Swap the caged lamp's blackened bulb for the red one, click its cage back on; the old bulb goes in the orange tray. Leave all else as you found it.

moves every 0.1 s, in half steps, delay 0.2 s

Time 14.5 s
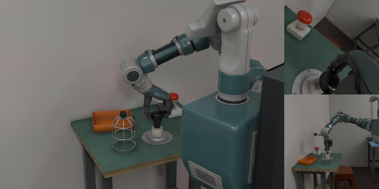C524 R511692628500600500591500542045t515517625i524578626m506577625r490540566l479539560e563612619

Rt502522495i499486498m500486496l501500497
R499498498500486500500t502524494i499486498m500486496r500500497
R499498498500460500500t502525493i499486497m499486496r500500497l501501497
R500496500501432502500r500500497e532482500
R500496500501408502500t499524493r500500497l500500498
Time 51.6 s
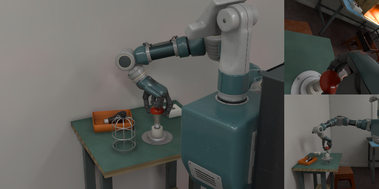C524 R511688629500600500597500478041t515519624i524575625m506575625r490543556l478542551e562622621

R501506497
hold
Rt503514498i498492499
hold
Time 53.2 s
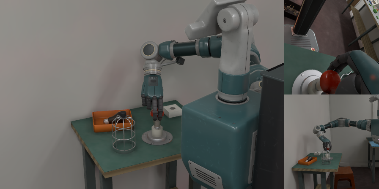C524 R511690629501600500490500401041t515519624i523575625m506575625r490543556l478542551e580627624

R501500497501608502500e598490481
R501500497501604502500
R501500497501600502500e573484476
R499500496501588502500
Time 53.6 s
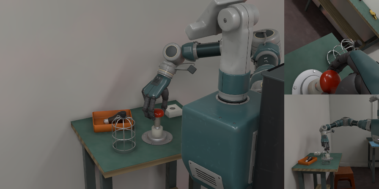C524 R511691629501600500422501437041t515519624i523575625m506575625r490543556l478542551e601626622

R499500496501574502500
R501500497501566502500e524490489
R501500497500566500500e522504492
R499500496500566500500e513518498
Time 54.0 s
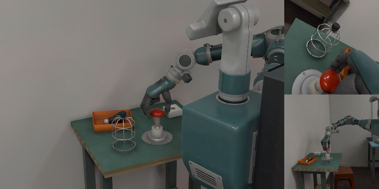C524 R511691629500600500400500493041t515519624i523575625m506575625r490543556l478542551e612622618

R501500497500566500500e504524502
R499500498500570500500e496530508
R499498498500580500500e480536514
R499498498500592500500
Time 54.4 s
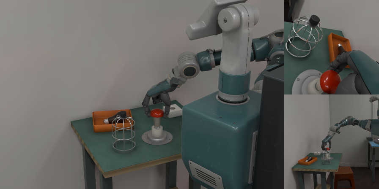C524 R511691628500600500406500534041t514519624i523575625m506575625r490543556l478542551e615624617

R499500498500600500500
R499500498503606501500
R499500498502608499500e397482520
R499500498500608500500e391472512
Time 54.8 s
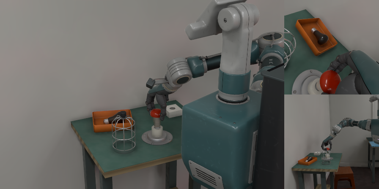C524 R511691628500600499445501584041t515519624i523575625m506575625r490543556l478542551e606628621

R501500497500610500500
R501500497499610498500e401488500
R501500497499608498500e407474491
R501500497499606498500t503515497i500493499e414452481
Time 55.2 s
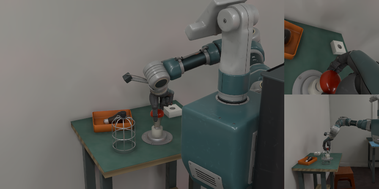C524 R511691628499600500531500595041t515519624i523575625m506575625r490543556l478542551e584624624

R501500497499590498500e437464483
R501500497500568500500e458482488
R502498499500538500500
R502498499500514500500
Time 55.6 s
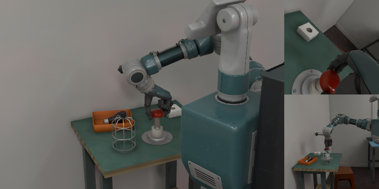C524 R511691628500600500585500552040t516519624i524575625m506575625r490543556l478542551e567617621

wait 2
Rt501508499i499496500m500497500
R501498497500498500500t500501500i500499500m500499500
R501498497500494500500t500499500i500501500m500501500
R501498497500488500500t500499500i500502500m500502500
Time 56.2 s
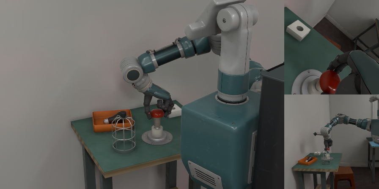C524 R511691629500600500590500543042t516518624i524575625m506575625r490543556l478542551e565616621

R499498498500470500500t500499500i500502500m500503500
R499498498500450500500t499498500i500503500m500503500
R501498497501424502500t499492500i500507500m500507500r500498502l500499501e537484501
R501498497501404502500r500499504l501498505
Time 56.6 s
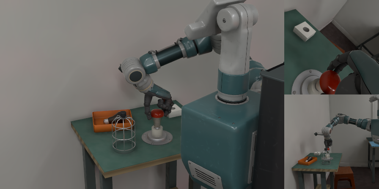C524 R511691629500600500582500557046t517516625i524577626m506577625r490543556l478542551e566616621

R501498497500394500500t499495500r500497505l500499503
R501498497502394499500r500499506l501498505e586498501
R499498496500394500500l500500503
R499498496500392500500t500501500r500500504e614536499
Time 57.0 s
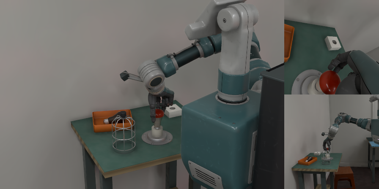C524 R511691629500600499526501596059t515509625i524583626m506583625r490540561l478541555e578613621

R501500497501392502500l500500502
R502500499501394502500r500500502
R500498500500402500500
R500498500500412500500l501500501e561514482
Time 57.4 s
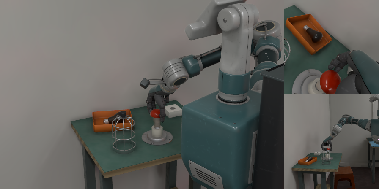C524 R511691628501600500459501591059t515509625i524583626m506584625r490540565l478540558e600619621

R500500500498420501500
R500500500498426501500l500499501
R500500500500430500500e512524499
R500498500501430502500
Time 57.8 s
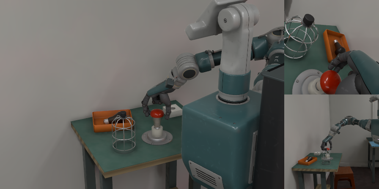C524 R511691628501600500408501539059t515510625i524583626m506584625r490540566l479540559e613622618

R499498498501428502500
R499498498500426500500
R501500497500420500500l501500500
R501500497500408500500
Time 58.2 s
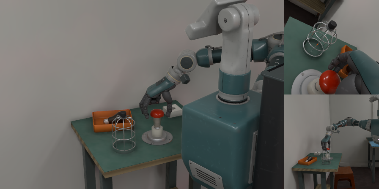C524 R511691629500600500400500496059t515510625i524583626m506584625r490540566l478539560e614626618

R501500497500398500500
R498498497500394500500
R499498496500392500500e402504519
R499500496500392500500
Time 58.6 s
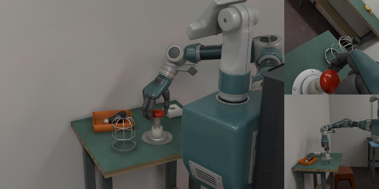C524 R511691629500600500430500429059t515510625i524583626m506584625r490540566l479539560e604630622

R499498496500392500500
R501500497502392499500e403498501
R501500497503392498500t500504500i500496500m500496500
R502498499503390498500t500503500i499498500m500498500e419492492
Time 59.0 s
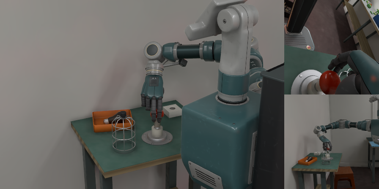C524 R511691628499600499501499400059t515510625i524583626m506584625r490540566l479539560e584632625

R502500499502390499500t500501500m500499500
R500498500502392499500t500501500i500499500m500499500e445470487
R499498498503400498500t500506499i500496499m500496499r500500499l500500499
R499496498504418499500t500500499i501500500m500499500r499500500l500501500e474470491
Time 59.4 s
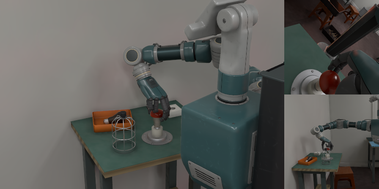C524 R511691628499600499565500424054t515512625i523581626m506581625r490540566l479539560e568631624

R502500499502444499500t500506500i500497500m500497500r500500499l500500499e488476494
R502500499502472499500t500498500i500501500m500501500r500500501l500500501
hold
Ri500501500m500501500
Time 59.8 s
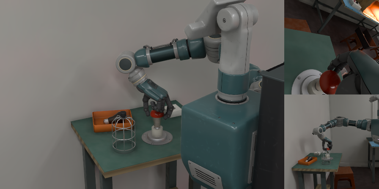C524 R511691629500600500597500474050t515515624i524580625m506579625r490540566l479539559e563624622

R501498497
hold
hold
R501498497
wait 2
Rt500505500i500496500m500496500
Ri500495500m500495500
Rt500505500i500495500
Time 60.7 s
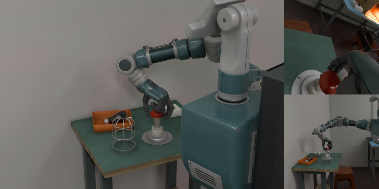C524 R511691629500600500598500478051t515514624i524580625m506580625r490540566l479539560e562623622

R501498497t500499500i500495500m500495500
Rt500502500i500499500m500499500
Rt500508499i499497499m500497499r500500498l500500498
Rt501514498i499495499m500496498r500500497l501500497
Rt501515498i499494499m500494498
R501498497500510500500t501515498i499493499m500493499r500500497l501501497
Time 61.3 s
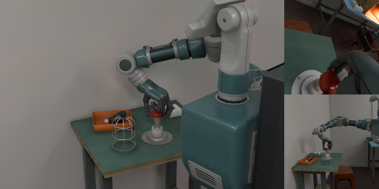C524 R511691629500600500597500478044t515516624i524575625m506575625r490540566l479539560e563623622

R501498497500536500500m500493499r500500497
R501498497500564500500l501500498e507510503
R501498497500586500500r500500497l500500498
R501498497501600502500e533514509
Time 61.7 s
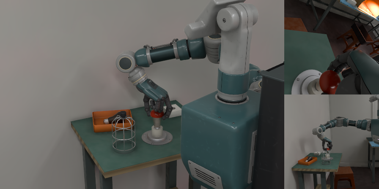C524 R511691629500600500592500461041t515518624i523575625m506574625r490540562l479540556e563624622

R501498497501608502500r500500497l500500498
R501498497500608500500e562506508
R501498497498608501500r500501498l500501498
R501498497501608502500
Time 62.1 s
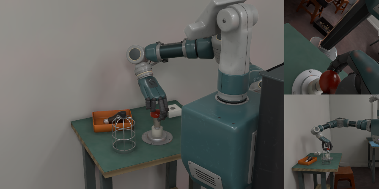C524 R511691629500600500542500409041t515518624i523575625m506574625r490540559l479540553e570627624

R501498497501608502500e592500500
R501498497500608500500i500493499r499501499l500501499
R501498497500608500500e599494485
R501498497501606502500
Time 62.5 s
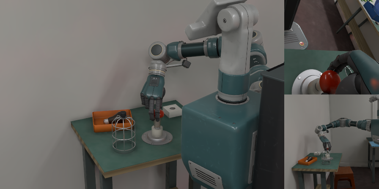C524 R511691629501600500465500407041t515518624i523575625m506574625r490541557l479541552e587627624

R501498497501602502500r500501499e582488478
R501498497501596502500
R501498497500584500500e542474480
R501496497502572499500e529478485
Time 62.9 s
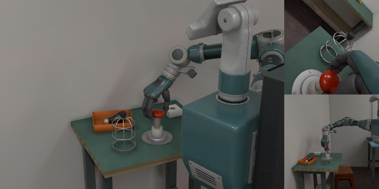C524 R511691629500600499410500457041t515518624i524574625m506575625r490542556l478541551e606625621

R499496496502566499500e520496491
R499498496500566500500e517516496
R501498497500568500500e512522499
R501498497500568500500e502526503
